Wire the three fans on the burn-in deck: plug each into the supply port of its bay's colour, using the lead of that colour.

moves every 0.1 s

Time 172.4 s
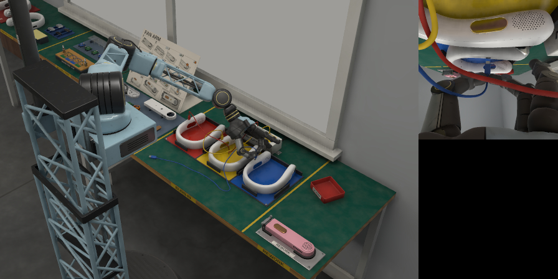C539 R561855665555568452571492570000t500485659i530594676m500508659r470601674e417762711

R499500501499502501500e506494502
R499500502498502501500e504497501
R500501502498502502500e503503499
R500501502499502501500
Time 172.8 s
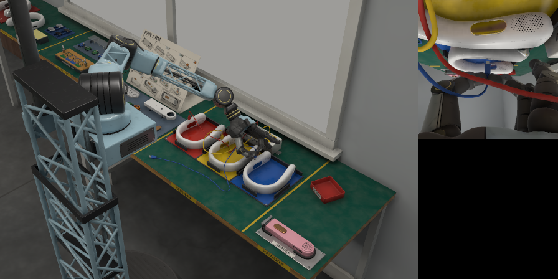C539 R561855666552568448573496568000t500485659i530594676m500508659r470601674e419761712

R500502501e504497501
hold
R500501500
R500502499
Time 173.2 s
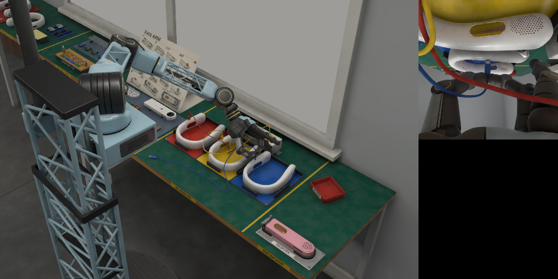C539 R561856666552568448573495568000t500485659i530594676m500508659r470601674e420761712

R500502500
hold
R500501500
R500502500
Rm500493497
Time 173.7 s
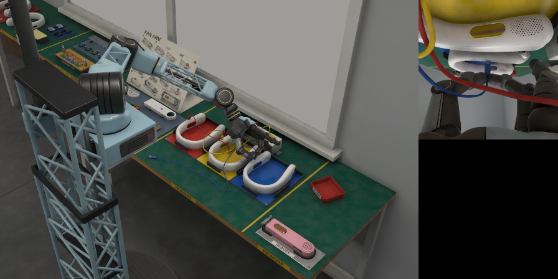C539 R561856666552568448573495568000t500485659i530594676m500508659r470601674e420761712

R500500500t500506496m500491496
Rt500507496
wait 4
Rt500505497m500493497
R500502500
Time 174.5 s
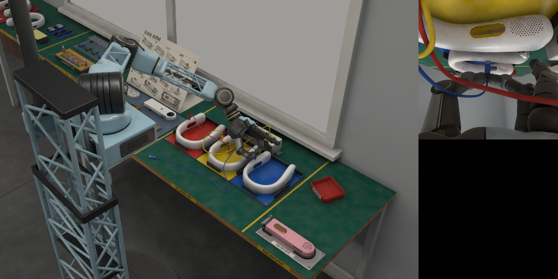C539 R561856666552568448573495568000t500485659i530594676m500508659r470601674e420761712

R500502501
R499503501t500506496m500492496
R499504501t500507496m500490495
R500504500t500508495m500489494
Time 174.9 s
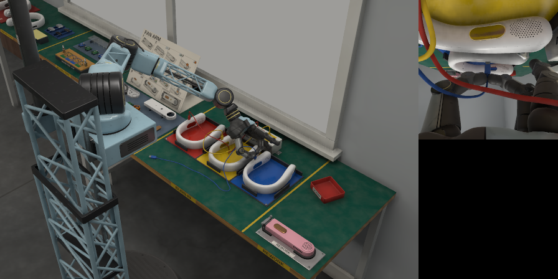C539 R561857666552568448573495568000t500486658i530594676m500508659r470601674e420762712

Rt500509495m500487494
Rt500510494m500486492
Rt500511493m500484491
hold
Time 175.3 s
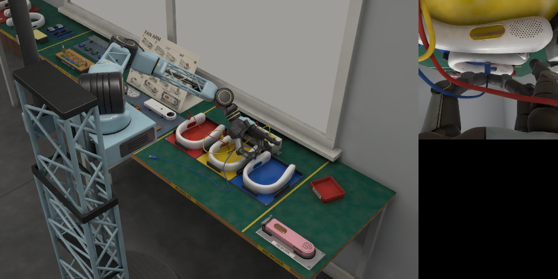C539 R561857666552568448573495568000t500486658i530594676m500508659r470601674e420762712

Rt500511494
R500504500
R500505500
R500506500e504497501
R501506500
